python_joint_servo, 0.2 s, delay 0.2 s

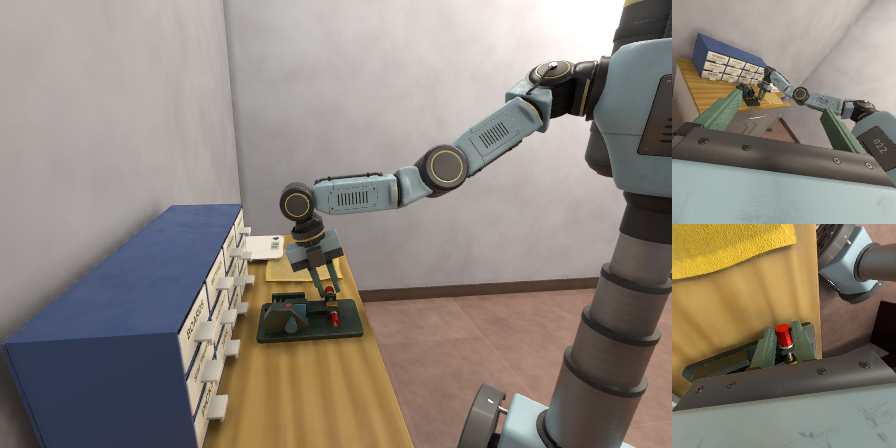R joints 51 22 49 35 -23 -103 90, 437 -529 852, -18 25 -95, -68 67 31, 23. L joints 54 36 -30 87 -51 72 -34, 494 111 1247, -4 -100 -7, -92 1 39, 110. Torso joints 369. Camera 929 -132 1226, -75 -58 -33, -61 79 1
right.servo_j([0.895, 0.388, 0.853, 0.602, -0.401, -1.797, 1.575])
right.gripper.move(0.023)
left.servo_j([0.938, 0.623, -0.529, 1.524, -0.898, 1.254, -0.585])
left.gripper.move(0.110)
torso.move(0.369)

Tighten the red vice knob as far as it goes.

right.servo_j([0.719, 0.213, 0.860, 1.065, -0.373, -1.789, 1.504])
right.gripper.move(0.017)
left.servo_j([0.938, 0.623, -0.529, 1.523, -0.897, 1.255, -0.586])
